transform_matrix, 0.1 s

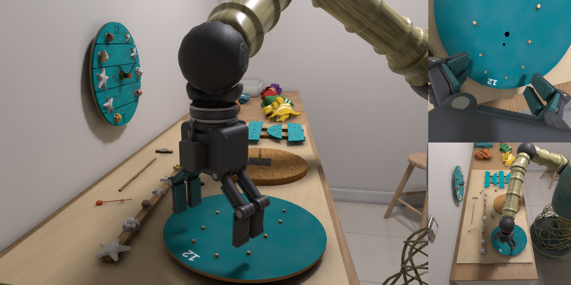R 748 272 69, 0 0 -100, -65 76 0, 112. Base. Camera 775 708 317, -6 -96 -28, -100 6 -1
matrix: -0.762 -0.648 -0.002 0.748 -0.648 0.762 -0.001 0.272 0.003 0.001 -1.000 0.069; gripper: 0.112
base: 0.000 0.000 0.000

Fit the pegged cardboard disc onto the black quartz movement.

matrix: -0.762 -0.648 -0.002 0.747 -0.648 0.762 -0.001 0.271 0.002 0.000 -1.000 0.045
